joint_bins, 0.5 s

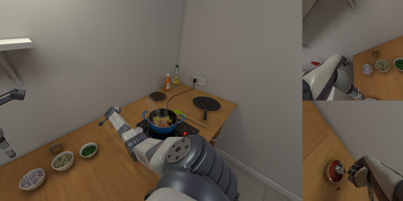R joints 41 21 17 44 -30 -45 9, 657 -627 854, -9 -48 -87, 87 -46 16, 2, tips 15 39 125, 24 55 125, 6 55 126, -11 43 57, -22 41 52. L joints 84 0 -65 77 43 -98 63, 619 -83 1167, 0 0 -100, -100 0 0, 96, tips 15 12 123, 21 -106 124, 4 -106 125, -13 -107 122, -28 -104 102. Torso joints 767. Base. Head -63 33. Camera 91 -79 1499, 38 -75 -55, -89 -46 0

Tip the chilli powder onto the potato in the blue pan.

114 127 139 147 160 133 115 0 128 128 128 128 128 128 128 128 128 128 128 128 128 128 128 128 128 128 128 128 128 128 255 128 128 128 128 128 128 128 128 128 128 128 128 128 128 128 128 128 128 128 128 128
